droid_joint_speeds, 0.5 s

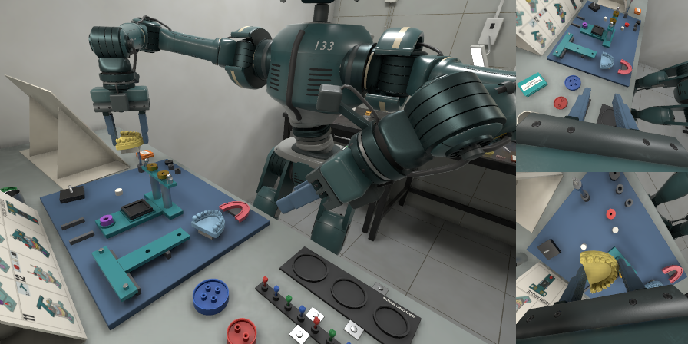R joints 108 54 -106 103 -80 86 -6, 458 -260 1020, 0 1 -100, -80 59 0, 56. L joints 87 64 -86 99 128 -67 118, 461 197 1042, 0 -71 -71, -100 0 0, 41. Torso joints 412. Base. Camera 759 342 1249, -72 -52 -46, -60 80 3

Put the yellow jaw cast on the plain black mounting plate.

[0.05, -0.30, -0.07, -0.23, 0.11, -0.05, 2.16, 0.58, 0.00, 0.00, 0.00, 0.00, 0.00, 0.00, 0.00, 0.63, 0.002, 0.000, 0.000, 0.000]
